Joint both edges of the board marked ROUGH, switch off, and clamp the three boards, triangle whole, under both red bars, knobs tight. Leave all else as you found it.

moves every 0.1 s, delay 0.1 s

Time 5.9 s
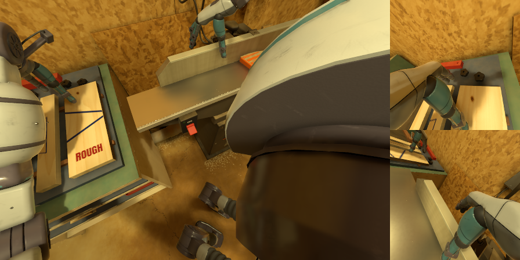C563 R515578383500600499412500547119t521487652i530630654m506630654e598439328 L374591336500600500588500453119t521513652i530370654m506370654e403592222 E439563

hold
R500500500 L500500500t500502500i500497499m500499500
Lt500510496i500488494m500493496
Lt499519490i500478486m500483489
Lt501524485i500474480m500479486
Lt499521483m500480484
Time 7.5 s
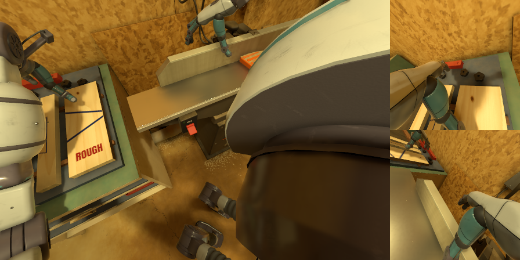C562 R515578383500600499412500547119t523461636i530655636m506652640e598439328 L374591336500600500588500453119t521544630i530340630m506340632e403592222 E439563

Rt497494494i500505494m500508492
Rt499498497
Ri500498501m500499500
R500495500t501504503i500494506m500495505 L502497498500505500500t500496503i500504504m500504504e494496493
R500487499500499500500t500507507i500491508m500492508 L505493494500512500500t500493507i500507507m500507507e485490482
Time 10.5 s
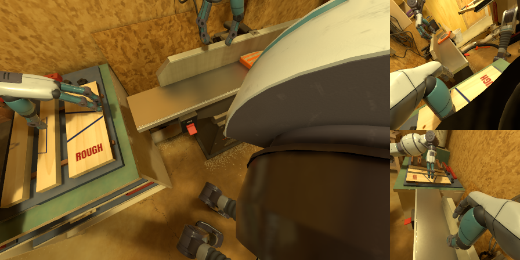C562 R520560366496598480402500520047t522522653i530588654m506591654e627454314 L406583305500600500411500455119t522522647i530362649m506362650e389581199 E439563

Rt500511498i500497499m500498499 E557479
Rt501524495i500486497m500493498 E593466
Rt502529493i500483496m500491498 E624455
Rt502521495 E644447
Rt501510498 E651444
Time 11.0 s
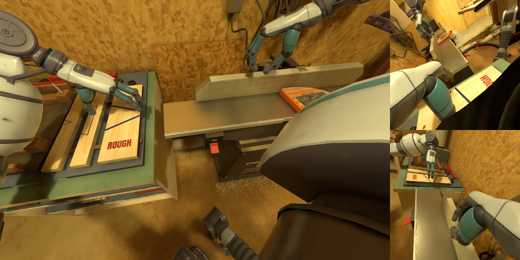C553 R577563343487598484420500560009t524550647i530575651m506584652e650457250 L447587337500600500400500498119t522522647i530362649m506362650e386585249 E465553

Rt500502500i500499500 E643447
E621455
E588468
hold
hold
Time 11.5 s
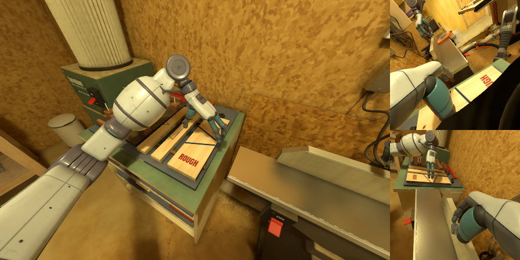C541 R626567283481598493465500594006t524552647i530574651m506583652e638462165 L514591347500600500415500552119t522522647i530362649m506362650e415589307 E497541

hold
hold
hold
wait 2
Rt498479506i500511504m500502502 L499500500
Rt498475506i500515504m500506502 L498501501 B500500499
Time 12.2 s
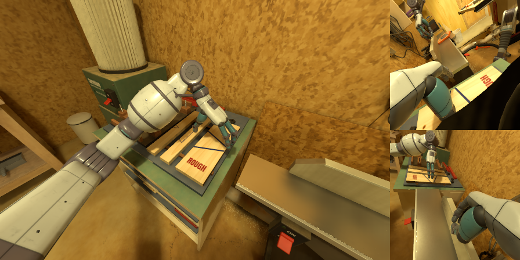C540 R629568276480598494470500595007t524551647i530574651m506583652e634462158 L520592347500600500417500556119t522522647i530362649m506362650e419590311 E500540

Rt498475505i500516503m500509502 L497501501 B500500498
Rt499486502i500510501m500508501 L496500501500499500500 B499500496
L494499501 B499500495
Rt500497500 L492499502500498500500 B499500493
L491500502 B499500492
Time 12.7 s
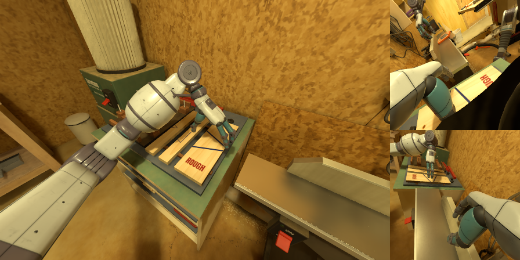C540 R629568276480598494470500595050t521523654i530593655m506593654e634462158 L517591347500600500416500555119t522522647i530362649m506362650e417590310 E500540

L489501503500498500500 B498500490
L488500503500498500500 B498501489
L486499503500497500500 B497501488
L484500503500497500500 B497501486
R499500500 L482501504500497500500 B497500485
